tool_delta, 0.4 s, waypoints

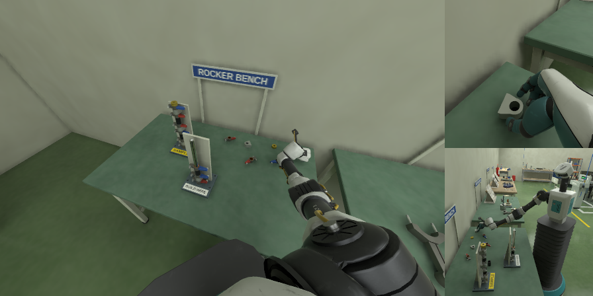R 473 678 616, 4 82 57, 100 0 -7, 26, tips 15 19 124, 15 76 125, 6 44 74, -10 40 65, -21 39 59. Base. Head -26 44. Camera 702, 1 72 70, 100 -1 0

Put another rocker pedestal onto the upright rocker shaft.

R497500508500500500502t500498500i500501500m500500501r500500501l500500501 B500500500 E501500
